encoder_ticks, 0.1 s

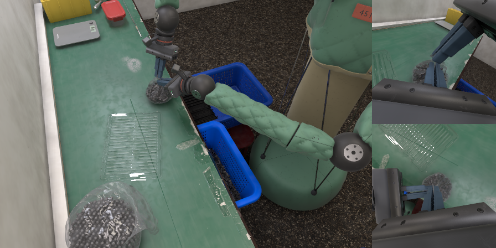R joints 21 123 -71 134 -131 17 56, 365 -661 845, 40 -2 -91, -6 -100 0, 3. L joints 50 -18 -92 83 -126 28 -3, 370 -650 813, -18 -91 -38, -98 19 0, 3. Torso joints 645. Camera 1107 -196 1614, -57 -27 -78, -42 91 -1
2284,3446,1241,3568,557,2244,2680,3,2620,1847,1005,2995,613,2362,2009,3,645

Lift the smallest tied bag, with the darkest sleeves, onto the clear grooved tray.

2285,3447,1240,3568,557,2244,2680,2,2620,1847,1005,2996,613,2362,2009,2,645
